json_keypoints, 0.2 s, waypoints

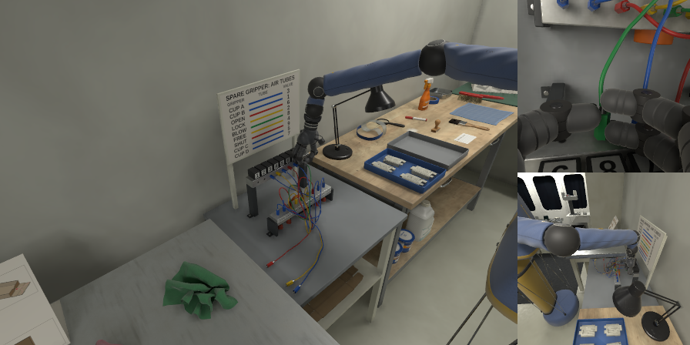R 945 -270 189, 6 18 -98, 10 98 19, 1, tips 0 -14 159, 15 6 161, -15 12 161. Base. Camera 176 685 941, 63 -55 -54, -69 -72 -7
{"arm": {"points": [937.1, -292.0, 306.7, 943.9, -280.3, 187.0, 945.8, -260.0, 190.9], "thumb": [0.0, -14.1, 158.9], "index": [15.2, 6.4, 161.2], "middle": [-15.2, 12.0, 160.8]}, "base": [0.0, 0.0, 0.000]}

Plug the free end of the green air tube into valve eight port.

{"arm": {"points": [944.0, -292.9, 307.5, 951.0, -280.8, 187.9, 952.9, -261.1, 191.7], "thumb": [0.0, -0.9, 150.6], "index": [15.2, -5.2, 154.0], "middle": [-15.2, 0.6, 154.6]}, "base": [0.2, 0.0, 0.000]}
